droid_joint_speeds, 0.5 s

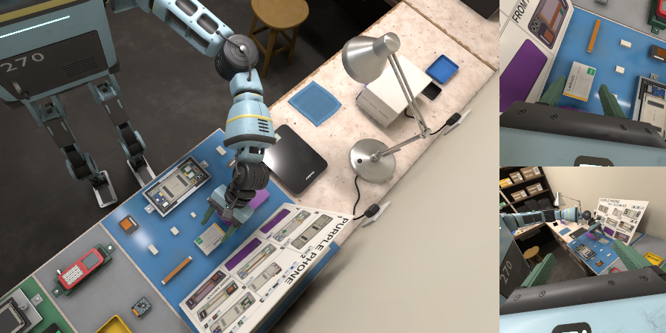R joints 37 52 15 128 -64 75 -23, 376 -241 395, 29 92 -27, 95 -31 -2, 110. L joints 86 34 -84 61 -71 52 -57, 632 187 55, 21 -57 -80, -94 -34 -1, 64. Torso joints 479. Base. Camera 810 57 1027, -28 29 -91, 50 86 12

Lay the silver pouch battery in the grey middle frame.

[0.00, 0.00, 0.00, 0.00, 0.00, 0.00, 0.00, 0.00, 0.00, -0.09, 0.06, -0.23, 0.09, 0.16, -0.29, 0.42, 0.000, 0.000, 0.000, 0.000]
